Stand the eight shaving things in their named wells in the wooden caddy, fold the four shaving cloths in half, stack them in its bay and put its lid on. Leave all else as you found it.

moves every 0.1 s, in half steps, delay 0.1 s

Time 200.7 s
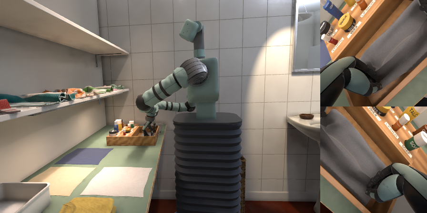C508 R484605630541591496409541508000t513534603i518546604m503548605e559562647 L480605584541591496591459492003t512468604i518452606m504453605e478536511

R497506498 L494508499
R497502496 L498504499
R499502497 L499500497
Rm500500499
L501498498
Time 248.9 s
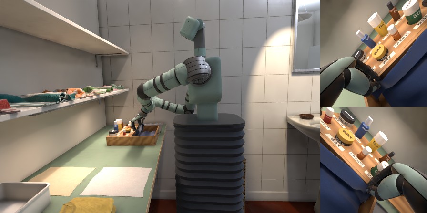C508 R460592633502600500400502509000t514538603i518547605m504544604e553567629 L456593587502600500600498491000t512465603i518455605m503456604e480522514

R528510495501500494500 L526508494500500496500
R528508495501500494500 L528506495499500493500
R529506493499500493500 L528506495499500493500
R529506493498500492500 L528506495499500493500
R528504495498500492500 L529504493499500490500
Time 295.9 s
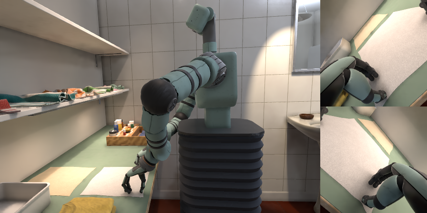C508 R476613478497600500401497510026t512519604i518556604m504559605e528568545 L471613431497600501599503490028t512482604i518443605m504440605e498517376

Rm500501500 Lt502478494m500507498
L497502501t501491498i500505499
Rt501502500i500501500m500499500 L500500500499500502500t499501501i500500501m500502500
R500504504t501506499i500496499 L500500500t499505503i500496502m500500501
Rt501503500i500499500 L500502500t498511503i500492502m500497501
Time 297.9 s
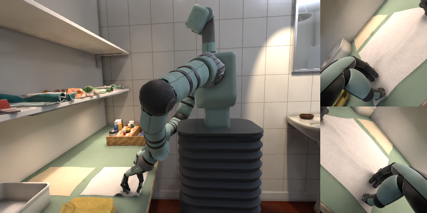C508 R475613478497600500401496511026t513521604i518560605m503560606e528568545 L469613431496600500599504489026t512480604i518442605m503441606e498518376

Ri500498500
Rm501500500 Lt499516501i500499500m501500499
R503506502500500500500t500493501i499500500m501499500 Lt500501500i500502500m501503499
Rt500504500i499498500m501497499 Lt501491498i500506499m501505499
Rt501511498i499495499m500495499 Lt501484496i500510498m500507499
Rt501514497i500492498m500494498 Lt500501500i500499500m500499500
Rt501510498i500495499 Lt500497500i500501500m500501500
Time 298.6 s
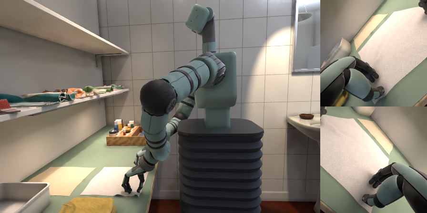C508 R476613478497600500401497510022t512523604i517557605m504558605e528568545 L471613431497600500599503490017t513475603i518446604m504445604e498518376

Rt501506499 Lt500494499i500503499m500502499
Rm500499500 Lt500496500i500504499m500502500
Rt500499501i500501501 Lt500498500i500501500m500501500
Rt500498501i500502501m500500501 Lt500501501i500498501m500500501
Rt500497501 L497504501t500502501
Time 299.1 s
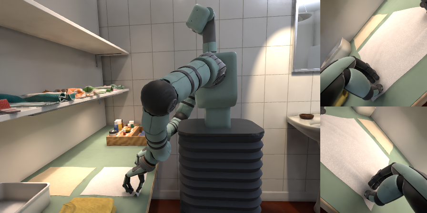C508 R476613478497600500401497510011t513530603i517552604m504553604e528568546 L471613431496600500599504489011t513471603i518449604m504447604e498518376

L497502501t500503501i500498501m500499501
L497500501
Rt500497501 L497498501500500500500t500503501
Ri500502501 L496494503
Rt500497501 L498492503501500498500i500499500
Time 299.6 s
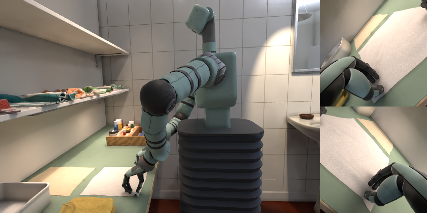C508 R475613478497600500401497510012t513528603i517553605m504553604e528568546 L470613431497600500599503489015t513474604i518447605m504446605e498518376

L498490503t499503501i500497501m500498501
L498488503498500499500m500497500
L495490504t500507500i500493500m500493500
L494492503t500501500i500499500m500499500
L494494503t500506500i500494500m500495500
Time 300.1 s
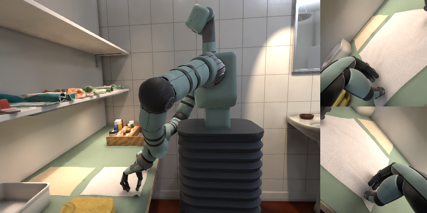C508 R475613478497600500401497510012t513528603i517553605m504553605e528568546 L469611432498600500599502489024t513479604i518442605m504442605e498516376

L495496502t500501500i500499500m500499500
L495496502t500507500i500493500m500493500
L496496503t500501500i500499500m500499500
Lt500505500i500495500m500495500
L499496502
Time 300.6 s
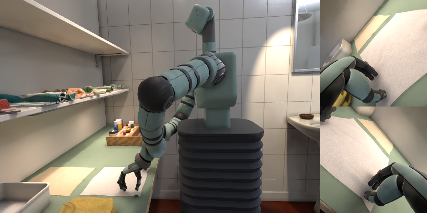C508 R475613478497600500401497510012t513528603i517553605m504553605e528568546 L467611432498600500599502490034t513484604i518437605m504437605e497516376

hold
Li500499500
hold
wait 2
L502504501
L502510501
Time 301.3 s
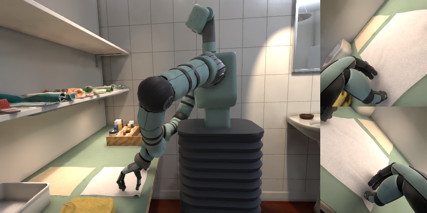C508 R475613478497600500401497510012t513528603i517553605m504553605e528568546 L467611432498600500599502489039t512486604i518434605m504434605e497516376

L502510501
L502508501
hold
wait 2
L500500500500500500500
Lt501501500
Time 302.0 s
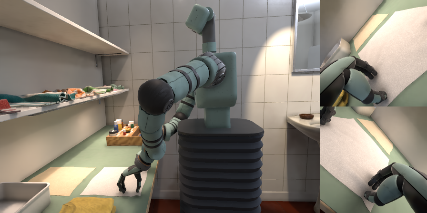C508 R475613478497600500401497510012t513528603i517553605m504553605e528568546 L467613432498600500599502489039t512486604i518434605m504434605e497517377

L502502501
hold
L502502501t501499500i500502500m500502500
Lt501493499i500505499
Lt502484498i500511498m500506499
Lt502477495i500514497m500508498
L500502500t502482496i500510498
Lt501492499i500504500
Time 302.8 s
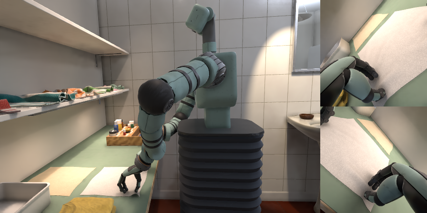C508 R475613478497600500401497510012t513528603i517553605m504553605e528568546 L467613432498600500599502489022t513476603i518444604m504439605e497517377

L501500503t500501501m500503500
L502502501t499506502i500497501m500501501
L502502501t499510503i500493502m500498502
Lt499514503i500490502m500496502
L502502501t499514503i500490502m500495502
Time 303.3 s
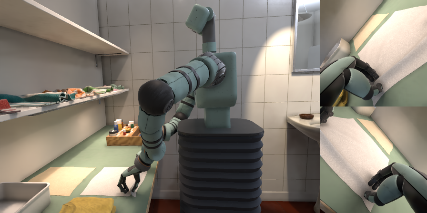C508 R475613478497600500401497510012t513528603i517553605m504553605e528568546 L467613432497600500599503489015t513471602i518446604m504442604e497518377

Lt499515502i500490501
Lt499515502i500491501m500495501
Lt499516502
Lt499515502i500495501m500495501
Lt500515501
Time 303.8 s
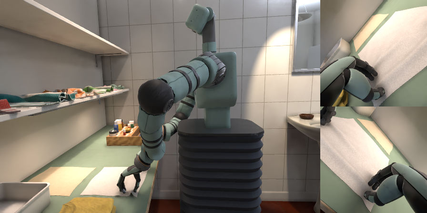C508 R475613478497600500401497510012t513528603i517553605m504553605e528568546 L466613432498600500599502489029t513479604i518436606m504438605e497518377

Lt500509501i500501500m500500501
L504504500t500500501i500503499m500501500
Lt501488498i500510498m500505499
Lt502477493i500516496m500508497
Lt503473490i500517495m500510497
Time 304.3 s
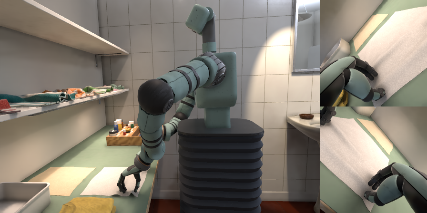C508 R475613478497600500401497510012t513528603i517553605m504553605e528568546 L467613432498600500599502489026t512478604i518440605m504439605e497517377

Lt502482493i500510497
Lt500498500i500501500m500503500
L502502501t499504503i500499502m500501501
Lt499506504i500497502
Lt499507504m500500502
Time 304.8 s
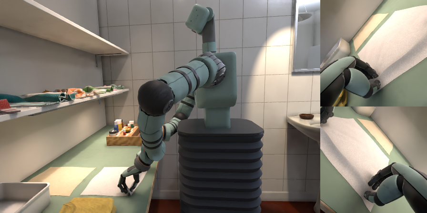C508 R475613478497600500401497510012t513528603i517553605m504553605e528568546 L466614432497600500599503489005t514465601i518449603m504445603e497518377

hold
L502504501t499505502
Li500497501m500500501
Lt499506502
Li500496501
hold
Lt499507502
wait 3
R501502503501500498500
R501502503500500496500 L502504501t499507502m500499501
Rt500496501i500502500m500501500 Lt499509502i500496501
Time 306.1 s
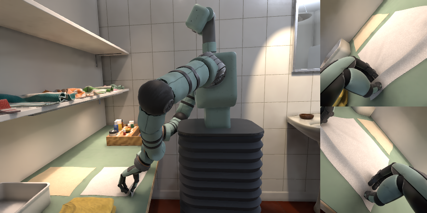C508 R475613478497600500401497510012t513528603i517553605m504553605e528568545 L466613432497600500599503489007t513466602i518448604m504446604e497518377

Rt500494501i500503500m500503500 L503502499t499511502m500498501
Lt499511502m500497501
Rt500493501i500504501m500504501 Lt499512502i500497501m500497501
Rt499492501i501504501 Lt499512502i500496501
R503504502t499495501i501501501m500500501 Li500498501m500499501
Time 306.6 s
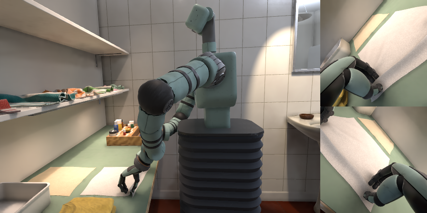C508 R475613478498600500401498510015t513527603i517554605m504555605e528568545 L466613432498600500599502489012t513470603i518446604m504445604e497518377

Rt500501500i500499500 L502504501t500507502i500498501m500498501
R501504503t500507499i500495499m500498500 Lt500497500i500502500m500501500
Rt501513497i500492498m500496499 Lt501489497i500506498m500503499
Rt502520492i500487495m500493497 Lt502480493i500512496m500506498
Rt502522491i499486495m500491497 L502502501t503474488i499517493m500509497
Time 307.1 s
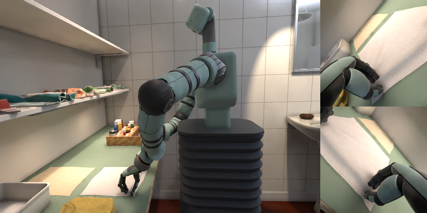C508 R475613478498600500401498510008t513532603i518550604m504554604e528568545 L466613432498600500599502489010t513469603i517448604m504446604e497518377

Rt502520490i499486494m500491497 Lt503479489i499514494m500509497
Rt502519490i499486494 L502502501t503481489i499514494
Rt503521489i499484493m500493497 Lt503480489i500515494m501508497
Rm500492497
R502504501 Lt504480489i501516493m501508497
